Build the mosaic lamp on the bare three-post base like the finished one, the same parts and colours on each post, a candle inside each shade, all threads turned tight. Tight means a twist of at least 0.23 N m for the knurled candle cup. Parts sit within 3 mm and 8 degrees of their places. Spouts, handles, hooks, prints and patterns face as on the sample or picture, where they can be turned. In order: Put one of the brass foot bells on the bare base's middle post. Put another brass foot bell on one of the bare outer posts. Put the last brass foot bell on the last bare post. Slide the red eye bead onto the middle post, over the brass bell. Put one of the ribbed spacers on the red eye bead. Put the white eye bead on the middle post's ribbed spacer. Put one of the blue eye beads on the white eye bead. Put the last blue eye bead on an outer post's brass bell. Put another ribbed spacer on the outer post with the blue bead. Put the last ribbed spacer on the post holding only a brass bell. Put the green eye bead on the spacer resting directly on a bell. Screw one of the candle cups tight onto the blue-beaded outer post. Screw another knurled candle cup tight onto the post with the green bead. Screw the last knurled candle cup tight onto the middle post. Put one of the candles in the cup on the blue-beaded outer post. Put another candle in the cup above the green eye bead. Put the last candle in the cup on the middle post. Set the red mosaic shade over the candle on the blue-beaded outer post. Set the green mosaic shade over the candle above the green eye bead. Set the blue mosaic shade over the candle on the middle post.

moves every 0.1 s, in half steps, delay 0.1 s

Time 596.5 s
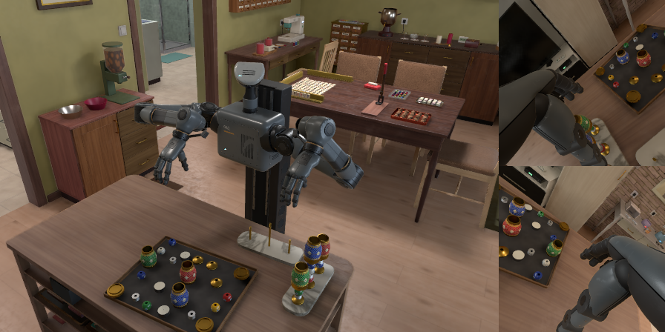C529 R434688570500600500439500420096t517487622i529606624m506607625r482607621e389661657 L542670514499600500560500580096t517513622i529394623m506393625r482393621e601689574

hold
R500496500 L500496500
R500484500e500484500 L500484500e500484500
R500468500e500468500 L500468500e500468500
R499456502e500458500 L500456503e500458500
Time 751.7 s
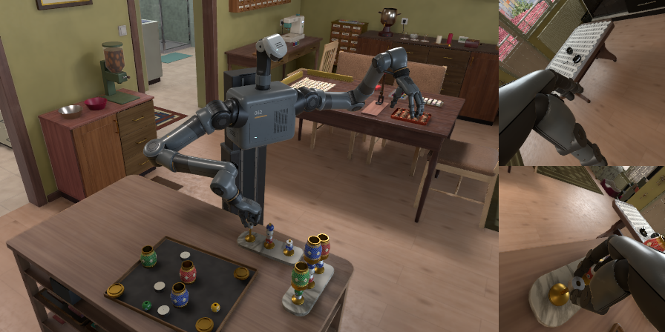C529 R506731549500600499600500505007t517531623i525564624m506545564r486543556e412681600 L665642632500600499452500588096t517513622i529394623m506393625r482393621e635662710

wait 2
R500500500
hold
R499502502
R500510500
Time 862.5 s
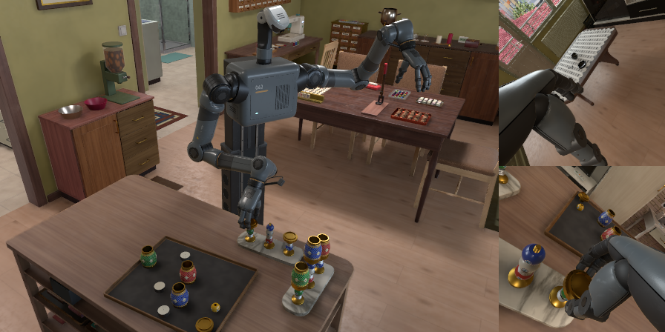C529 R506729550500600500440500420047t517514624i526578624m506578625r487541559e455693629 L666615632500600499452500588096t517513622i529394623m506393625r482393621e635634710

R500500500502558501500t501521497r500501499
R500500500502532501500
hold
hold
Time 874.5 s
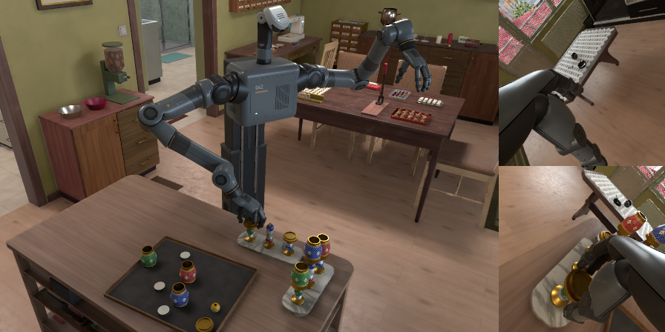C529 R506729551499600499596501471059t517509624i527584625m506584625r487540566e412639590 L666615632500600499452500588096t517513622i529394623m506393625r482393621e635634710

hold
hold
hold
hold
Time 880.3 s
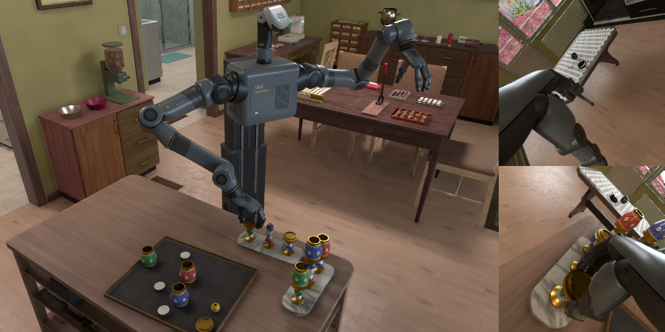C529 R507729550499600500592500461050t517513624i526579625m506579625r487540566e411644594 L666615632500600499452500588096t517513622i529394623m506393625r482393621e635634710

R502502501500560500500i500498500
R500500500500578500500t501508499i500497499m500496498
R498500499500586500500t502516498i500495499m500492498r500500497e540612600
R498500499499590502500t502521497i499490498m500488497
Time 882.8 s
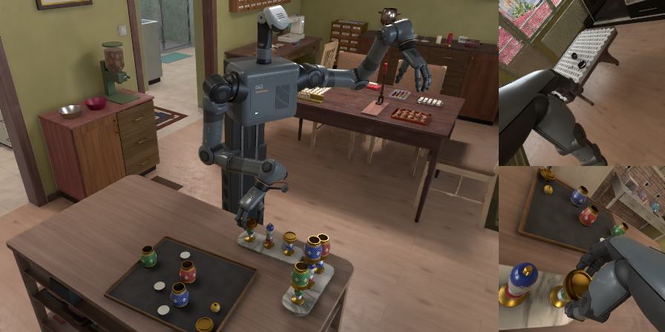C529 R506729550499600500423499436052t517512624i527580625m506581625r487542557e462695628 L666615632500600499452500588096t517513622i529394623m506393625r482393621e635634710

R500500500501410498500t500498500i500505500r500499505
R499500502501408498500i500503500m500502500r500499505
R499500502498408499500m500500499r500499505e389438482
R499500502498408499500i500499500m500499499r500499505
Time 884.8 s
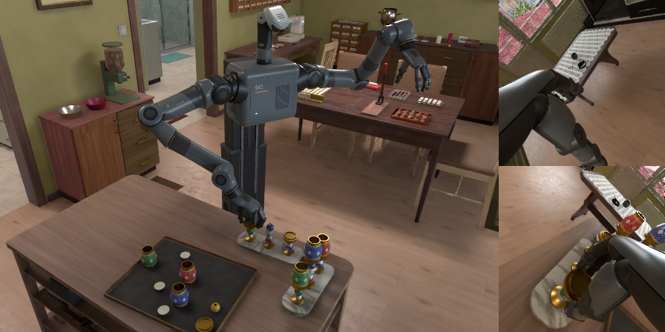C529 R506729550500600499595500468052t517513624i527581625m506581624r487540567e412640591 L666615632500600499452500588096t517513622i529394623m506393625r482393621e635634710

R503500503500556500500i500495500m500501500
R502500501500574500500i500498500
R497500497500552500500t501508499i500497499m500496499r500500499
R497500497499520502500t501515499i500493499m500492499r500500497
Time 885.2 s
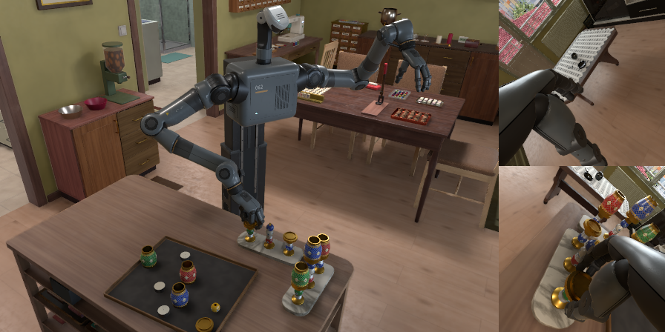C529 R507729551500600500573500431051t517512624i526578625m506581624r487540567e412659609 L665615632500600499452500588096t517513622i529394623m506393625r482393621e635634710

Rt501520497i499490498m500489498
Ri499490498r500500497
Rt501524495i499487498m500487497r500500497
R497504497500502500500t503536490i498481496m500481495r500500497
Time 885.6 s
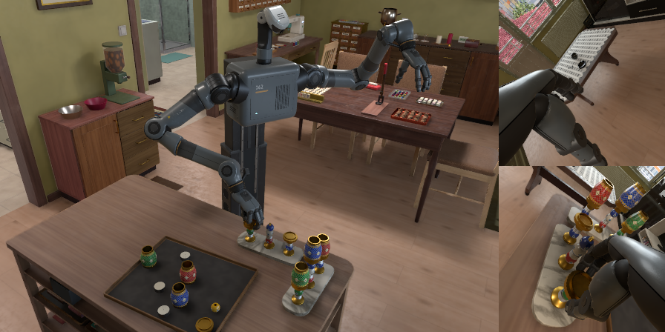C529 R507729551500600500570500428047t517515624i526577625m506579624r487540564e413660609 L666615632500600499452500588096t517513622i529394623m506393625r482393621e635634710

R495510496500504500500t503538489i498479496m500480495r500500497
R495514496t503539488m500479494r500500497
R495516496m500480494
Rr500501498
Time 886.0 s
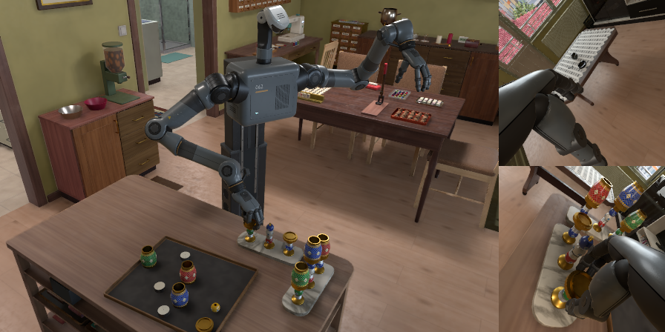C529 R507730551500600499568499427045t517516624i526576625m506579624r487540560e413661610 L666615633500600499452500588096t517513622i529394623m506393625r482393621e635634710

R495514496502502501500
R495516496502510501500
R495516496500520500500r500501499
R495514496500532500500
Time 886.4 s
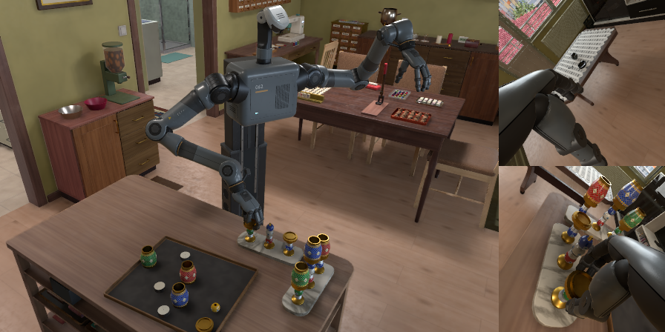C529 R507730551500600499566499425045t517516623i526576625m506578624r487541558e414663611 L666615633500600499452500588096t517513622i529394623m506393625r482393621e635634710

R494514495502542501500
R494516495502552501500r500501499
R495516496500560503500
R495514496500562503500
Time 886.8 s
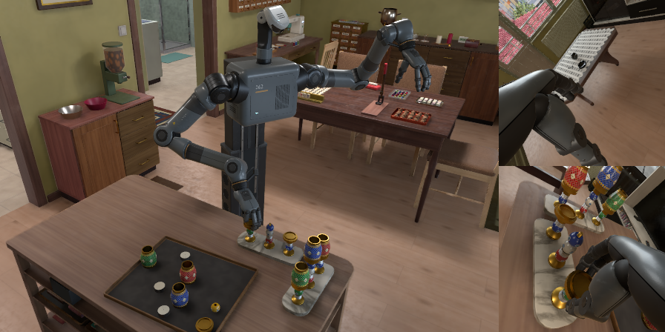C529 R507730550501600499540499408045t517516623i526576625m506578624r487542557e421673621 L666615633500600499452500588096t517513622i529394623m506393625r482393621e635634710

R495516496502562501500
R495516496502562501500
R495516496502562501500
R494516498502562501500
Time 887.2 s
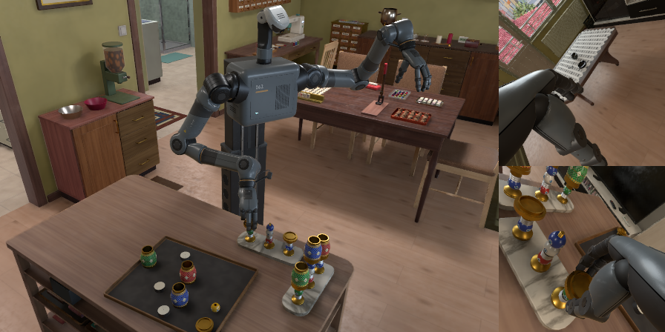C529 R507730550500600499488499401045t517516623i526576625m506578624r486543556e440688630 L666615633500600499452500588096t517513622i529394623m506393625r482393621e635634710

R494516498502562501500
R494516498502562501500
R496516499502562501500
R496516499503562503500
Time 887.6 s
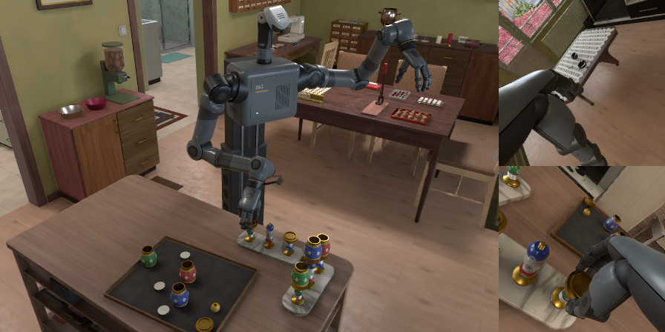C529 R507730550501600499449499414045t517515623i526576625m506578624r486543556e453693632 L666615632500600499452500588096t517513622i529394623m506393625r482393621e635634710

R496514499503560503500
R494514501502552501500
R496516502502538501500
R496516502502522501500
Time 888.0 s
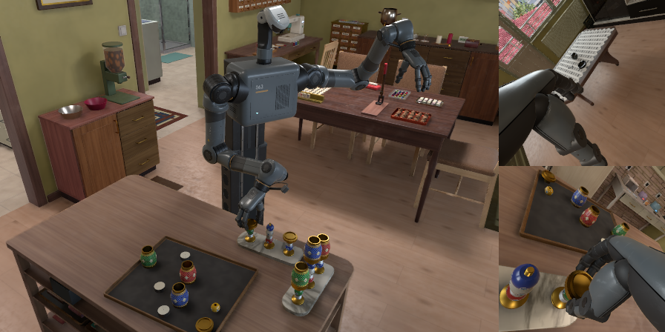C529 R507730549500600498415499447045t516515623i526576625m506578624r486543556e471695631 L666615632500600499452500588096t517513622i529394623m506393625r482393621e635634710

hold
hold
hold
R496496502504496501500t503530493i499485497m500485497
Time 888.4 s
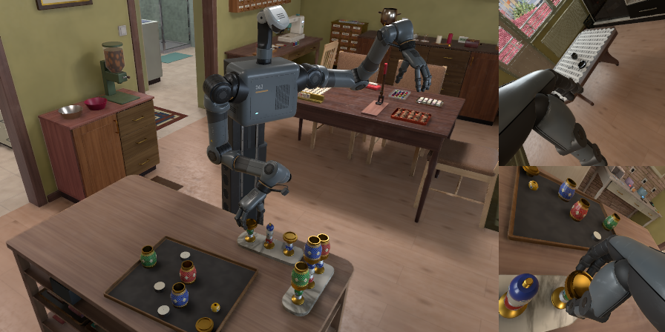C529 R507730549500600498412499453045t516515623i526576625m506578624r486543556e473695631 L666615632500600499452500588096t517513622i529394623m506393625r482393621e635634710

R496492505507490501500t501511499i500495499m500495499
R496494505504486501500t499500500i500501500m500500499
R496494505502484501500t499499500m500501500
R498494506500476500500t498499500i500502500m500502500
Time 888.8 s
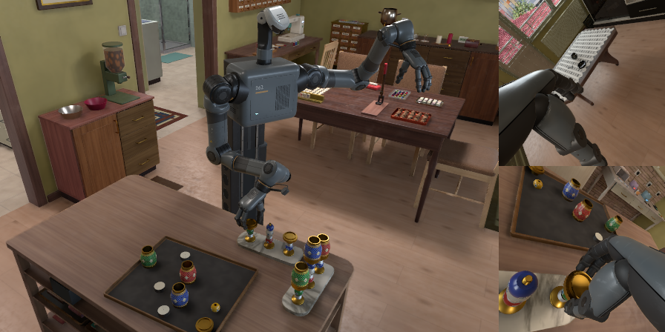C529 R506729550500600501414500449048t518513624i526577625m506579624r486543556e471696631 L666615631499600500452500588096t517513622i529394623m506393625r482393621e636634710

R500496503500462500500t498499499i500502500m500503500
R500500500500440500500t499495499i500504500m500506500r500499502e420490497
R501502498501422498500i501506500r500499505
R500502500501416498500t501497500i500504500m500502500r500498506e389470497
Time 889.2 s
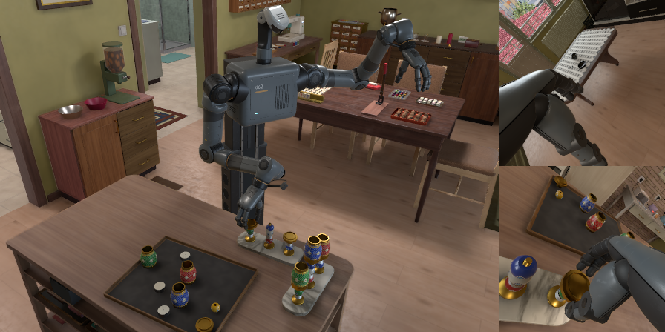C529 R506729550498600501438500421056t516510623i527582625m506583624r487542557e455693632 L666615632499600499452500588096t517513622i529394623m506393625r482393621e636634710

R500500503500414497500t501500501r500498506
R502500504500412497500r500499505
R502500501500412497500r500500504
R500500500503414497500t500501500i500499500e402436462
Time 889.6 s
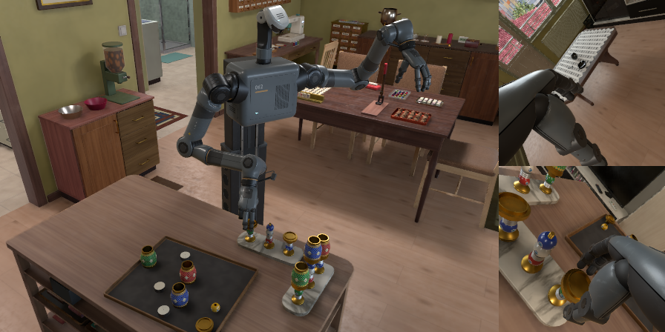C529 R506729551498600501491501400060t517508624i527585625m506585624r487540564e438687630 L665615632500600499452500588096t517513622i529394623m506393625r482393621e635634710

R500500500503416497500
R500498500500426497500
R498498499500442497500
R500498500500466497500
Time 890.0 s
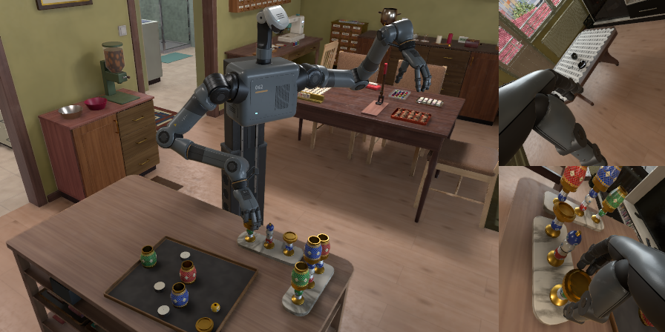C529 R506729551498600501550502413059t517509624i527584625m506584624r487540566e420673621 L665615632500600499452500588096t517513622i529394623m506393625r482393621e635634710

hold
R500500500
hold
hold
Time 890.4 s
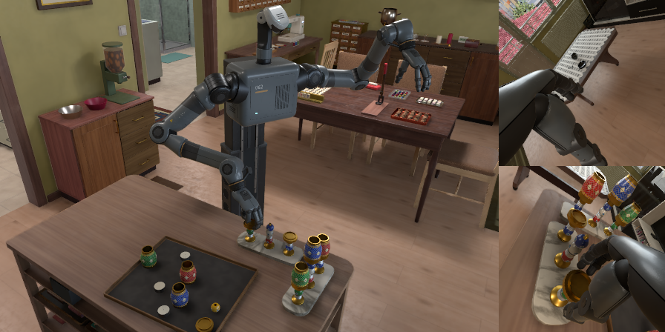C529 R506728551499600501562501422059t517509624i527584625m506584624r487540566e416668617 L666615632500600499452500588096t517513622i529394623m506393625r482393621e635634710

hold
hold
R499502502
hold
hold
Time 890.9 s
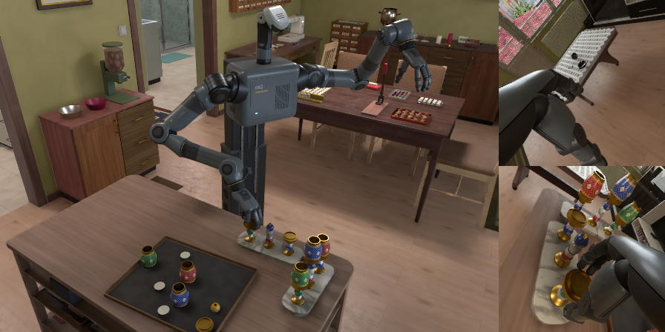C529 R506729551499600501562501422059t517509624i527584625m506584624r487540566e416668617 L666615632500600499452500588096t517513622i529394623m506393625r482393621e635634710

hold
R501500498500502500500t500505500i500496500m500495501
R503500497497504500500
R503502500497504500500i500496500m500495500
Rt500504500i500495500m500494500
